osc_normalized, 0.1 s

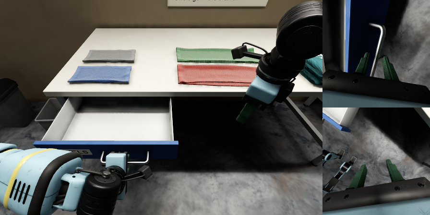R 497 -226 920, 8 1 -100, 77 -64 6, 51. L 442 119 722, 65 -1 -76, -76 0 -65, 35. Base. Head 0 46. Camera 223 0 1217, 70 0 -72, 0 -100 0

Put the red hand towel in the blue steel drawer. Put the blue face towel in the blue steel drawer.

[0.000, 0.000, 0.000, 0.000, 0.000, 0.000, 0.08, -0.019, 0.002, 0.040, -0.001, 0.022, -0.001, 0.37, 0.000, 0.000, 0.000, 0.000, 0.000]
